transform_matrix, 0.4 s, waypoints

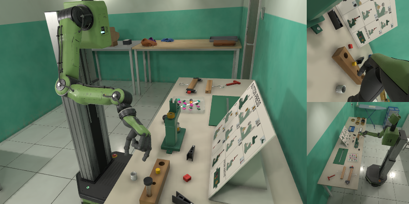R 518 -501 87, -6 -55 -83, 100 -10 0, 38, tips 15 10 124, 15 82 125, 6 44 74, -10 40 66. Base. Camera 832 -1058 574, -35 84 -41, 93 36 -6
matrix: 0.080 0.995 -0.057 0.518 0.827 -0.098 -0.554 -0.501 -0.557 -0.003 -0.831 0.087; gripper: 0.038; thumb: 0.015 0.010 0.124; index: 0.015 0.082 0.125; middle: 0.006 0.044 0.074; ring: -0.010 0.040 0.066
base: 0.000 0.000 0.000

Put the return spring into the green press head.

matrix: 0.039 0.999 -0.028 0.516 0.822 -0.048 -0.568 -0.504 -0.569 -0.001 -0.822 0.070; gripper: 0.028; thumb: 0.015 0.016 0.124; index: 0.015 0.075 0.125; middle: 0.006 0.043 0.075; ring: -0.010 0.039 0.066
